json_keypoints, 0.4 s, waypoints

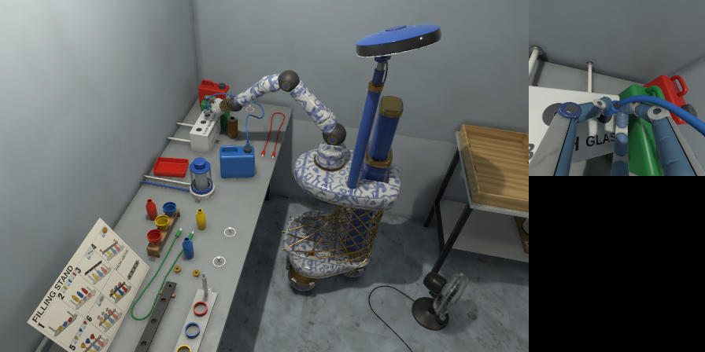R 749 -173 161, 74 -43 -51, -44 -89 11, 9, tips 0 -17 146, 8 7 143, -2 10 141. Base. Camera 96 1620 1415, 13 -72 -68, -98 -21 3
{"arm": {"points": [659.5, -120.6, 222.1, 755.3, -159.6, 159.7, 742.4, -185.4, 162.8], "thumb": [0.0, -16.8, 145.9], "index": [7.6, 7.4, 143.0], "middle": [-1.8, 10.0, 141.1]}, "base": [0.0, 0.0, 0.000]}

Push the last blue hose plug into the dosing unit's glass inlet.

{"arm": {"points": [660.4, -120.0, 214.3, 763.1, -145.1, 150.0, 736.5, -198.4, 156.4], "thumb": [0.0, 22.8, 115.8], "index": [-28.1, -16.1, 102.5], "middle": [27.1, -16.0, 104.4]}, "base": [0.0, -0.2, 0.000]}
